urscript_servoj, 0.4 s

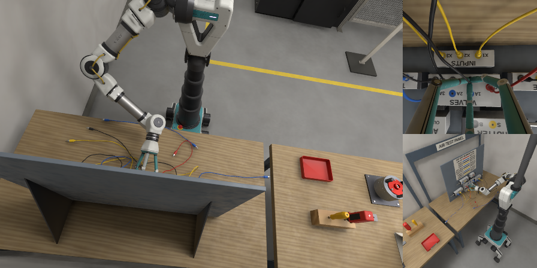R joints 51 43 -101 95 -33 -64 58, 684 -167 924, 96 -4 -28, 18 86 48, 3, tips 0 -8 199, 7 3 197, -8 4 196. Torso joints 463. Base. Camera 913 -14 1964, -45 8 -89, -10 99 13
servoj([0.8883, 0.7451, -1.7706, 1.6657, -0.5840, -1.1223, 1.0051])
rq_move(250)
set_thumb([0.000, -0.008, 0.199])
set_index([0.007, 0.003, 0.197])
set_middle([-0.008, 0.004, 0.196])
set_torso([0.463])
set_base([0.000, 0.000, 0.0000])

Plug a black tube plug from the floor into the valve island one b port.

servoj([0.8846, 0.7471, -1.7658, 1.6648, -0.5894, -1.1237, 1.0063])
rq_move(249)
set_thumb([0.000, 0.006, 0.195])
set_index([-0.010, -0.005, 0.189])
set_middle([0.007, -0.004, 0.189])
set_base([0.000, 0.000, 0.0002])
